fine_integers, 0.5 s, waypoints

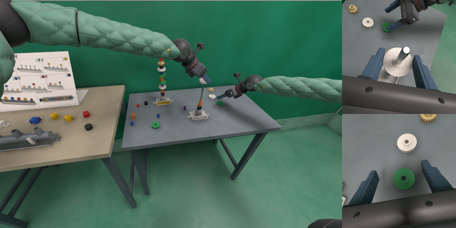R 831 -496 74, 63 33 -71, 46 -89 0, 76. L 738 -302 253, 16 -69 -71, -97 -22 0, 49. Camera 146 -21 545, 76 -13 -64, -18 -98 0
83136,-49637,7367,-26677,-6510,-11061,7600,73767,-30176,25286,19785,-15731,8207,4863

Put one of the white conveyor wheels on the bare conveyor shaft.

83114,-49649,7386,-26679,-6503,-11066,7600,73748,-30080,15254,19792,-15732,8181,3575
